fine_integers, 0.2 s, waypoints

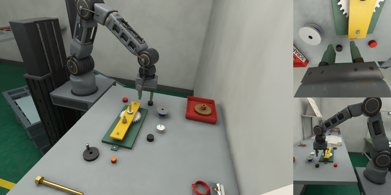R 472 -109 79, -1 0 -100, -99 -13 1, 43. Base. Camera 621 -750 482, -19 83 -53, 97 25 5
47156,-10883,7881,23553,-20659,-90,4251,0,0,0

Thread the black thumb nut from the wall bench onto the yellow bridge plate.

48358,-6846,5375,23997,-20139,-87,4251,0,0,-1
